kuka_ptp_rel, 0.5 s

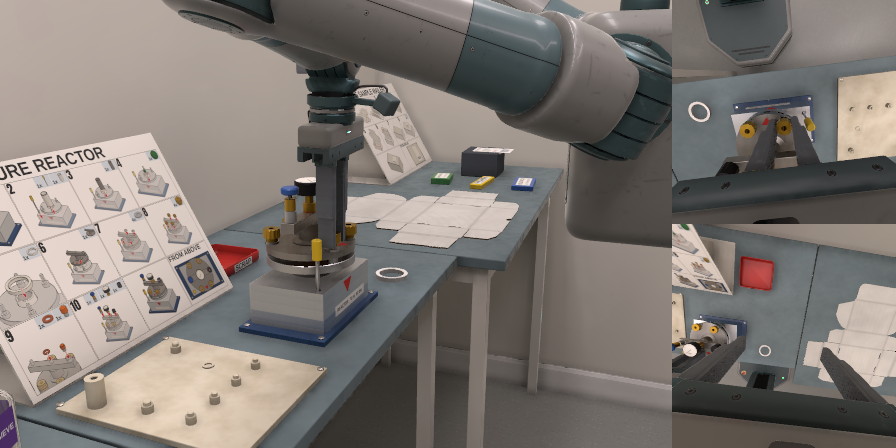R joints 122 25 -95 87 -62 100 -117, 591 -109 368, 0 0 -100, 0 -100 0, 128. L joints 116 44 -111 135 -81 75 89, 436 188 140, 3 -1 -100, -3 100 -1, 24. Torso joints 631. Base. Camera 42 1028 414, 40 -88 -27, -91 -41 -2

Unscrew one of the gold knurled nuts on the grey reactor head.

R: PTP_REL {A1 0.12, A2 -0.04, A3 0.05, A4 -0.13, A5 0.09, A6 0.14, A7 -0.04}
L: PTP_REL {A1 2.97, A2 -0.77, A3 -3.42, A4 -0.11, A5 1.01, A6 -2.57, A7 53.01}
L: GRIP(0.4)
SET_torso({t1 -1.5})
